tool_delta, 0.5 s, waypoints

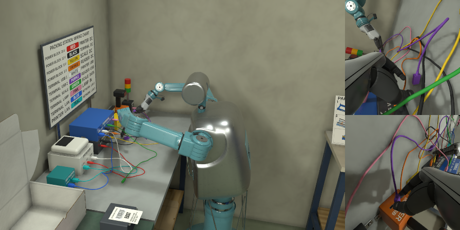R -202 912 2171, -72 60 36, -20 32 -93, 5, tips 14 33 125, 15 61 126, 7 45 65. L -248 932 1861, -36 92 18, -35 5 -94, 16, tips 16 -25 124, 16 -69 125, 7 -43 74. Base. Camera 974, 2 40 92, 100 -4 0

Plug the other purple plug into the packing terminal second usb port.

R500501519470501524495t500507498i501492498m500500500 L500500501500499499499t500500500i500500501m500500500 B500500500
